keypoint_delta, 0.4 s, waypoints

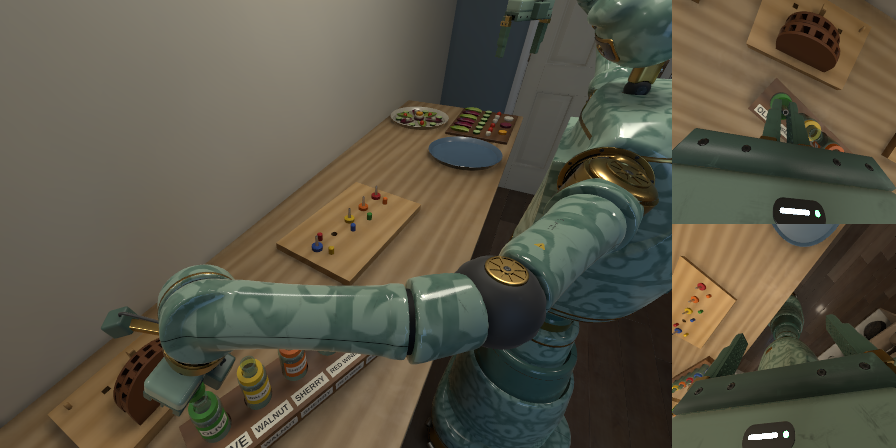R 496 191 1015, 0 100 0, 93 0 36, 110. L -214 452 232, -39 91 14, 33 -1 95, 9. Base. Camera 653, -1 61 79, 100 2 0

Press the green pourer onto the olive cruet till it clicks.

R500500500 L500502503497500491503500508 B500500500
